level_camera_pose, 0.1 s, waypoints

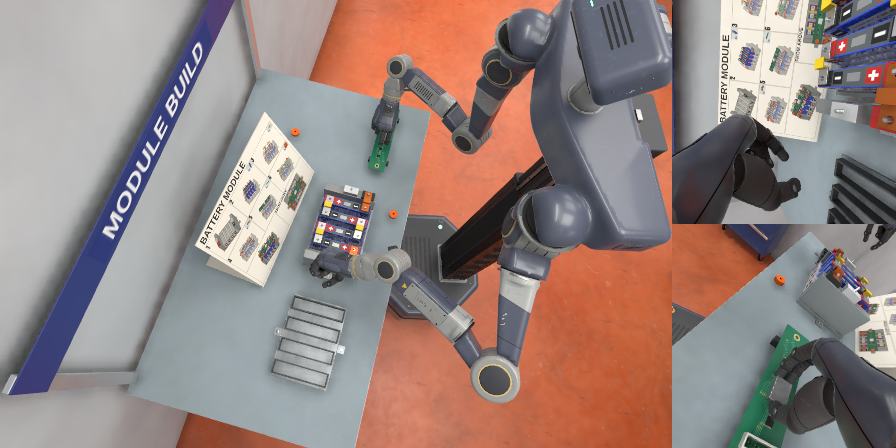R 233 1206 753, 0 100 0, -26 0 -96, 27, tips 15 29 124, 23 71 125, 6 71 125, -9 41 58, -21 40 53. L 15 1063 223, -44 80 -41, 68 0 -73, 13, tips 16 -27 125, 15 -66 125, 6 -43 74, -10 -40 66, -21 -39 60. Base. Camera 1244, 5 94 33, 100 -5 0
R558801438500600500474500404027t500500500i500500500m500500500r500500500l500500500 L504766306456580459568500427013t500500500i500500500m500500500r500500500l500500500 B500500500

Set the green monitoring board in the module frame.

R557796435500600500473500404013t502519494i499491498m500492498r500500499l500500499 L504766306456580459568500427014m501499499r500499500
